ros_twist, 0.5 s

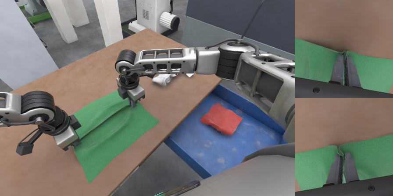R 448 -75 863, 0 0 -100, -93 -37 0, 7. L 356 153 864, 0 0 -100, 93 37 0, 5. Base. Head -19 52. Camera 110 -24 1332, 58 -20 -79, -32 -95 0

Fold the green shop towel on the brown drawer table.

right_twist: {linear: {x: 0.005, y: 0.002, z: 0.006}, angular: {x: 0.01, y: 0.01, z: 0.00}}
right_gripper: {position: 0.003}
left_twist: {linear: {x: 0.005, y: 0.002, z: 0.006}, angular: {x: 0.00, y: 0.01, z: 0.00}}
left_gripper: {position: 0.000}
cmd_vel: {linear: {x: 0.000, y: 0.000}, angular: {z: 0.000}}
head: {pan: 0.00, tilt: 0.00}
